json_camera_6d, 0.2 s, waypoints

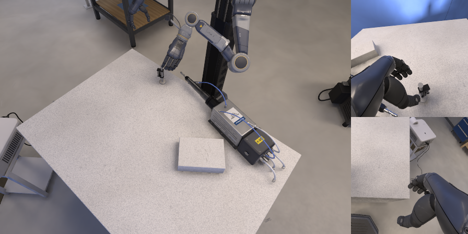R -190 -520 1232, 23 54 81, -89 45 -5, 73, tips 15 3 124, 21 91 126, 4 91 125, -13 91 122, -28 91 108. L -50 -282 1135, -43 43 80, 23 -80 55, 52, tips 15 -13 125, 21 -80 125, 4 -80 125, -13 -81 122, -28 -83 109. Camera 1849, 0 -55 -83
{"right": {"position": [-0.190, -0.520, 1.232], "rotation": [0.388, 0.712, -0.585, -0.893, 0.447, -0.049], "gripper": 0.073, "thumb": [0.015, 0.003, 0.124], "index": [0.021, 0.091, 0.126], "middle": [0.004, 0.091, 0.125], "ring": [-0.013, 0.091, 0.122], "little": [-0.028, 0.091, 0.108]}, "left": {"position": [-0.050, -0.282, 1.135], "rotation": [-0.875, -0.418, -0.243, 0.229, -0.800, 0.554], "gripper": 0.052, "thumb": [0.015, -0.013, 0.125], "index": [0.021, -0.080, 0.125], "middle": [0.004, -0.080, 0.125], "ring": [-0.013, -0.081, 0.122], "little": [-0.028, -0.083, 0.109]}}

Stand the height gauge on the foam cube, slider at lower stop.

{"right": {"position": [-0.189, -0.520, 1.232], "rotation": [0.389, 0.712, -0.585, -0.893, 0.447, -0.050], "gripper": 0.073, "thumb": [0.015, 0.003, 0.124], "index": [0.021, 0.091, 0.126], "middle": [0.004, 0.091, 0.125], "ring": [-0.012, 0.091, 0.122], "little": [-0.028, 0.093, 0.108]}, "left": {"position": [-0.022, -0.300, 1.072], "rotation": [-0.876, -0.418, -0.241, 0.229, -0.800, 0.554], "gripper": 0.052, "thumb": [0.016, -0.013, 0.125], "index": [0.021, -0.079, 0.126], "middle": [0.003, -0.080, 0.125], "ring": [-0.013, -0.081, 0.122], "little": [-0.028, -0.083, 0.109]}}
